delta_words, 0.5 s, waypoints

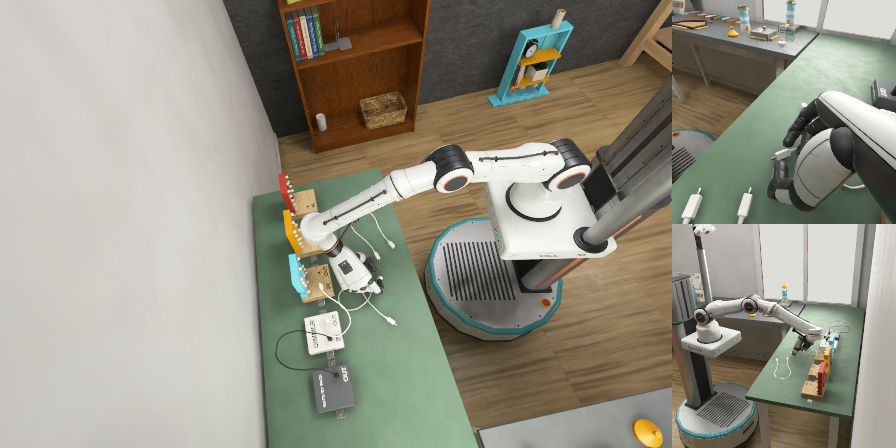R 20 1019 382, 48 86 16, 31 0 -95, 12, tips 25 43 155, 25 91 157, 9 61 105, -14 57 94, -30 55 84. Base. Camera 1818, -10 86 50, 99 12 0

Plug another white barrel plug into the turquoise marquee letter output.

R left 9 up 1 away 1 ccw 6t500500500i499500499m500500500r500500500l501500500 B500500500
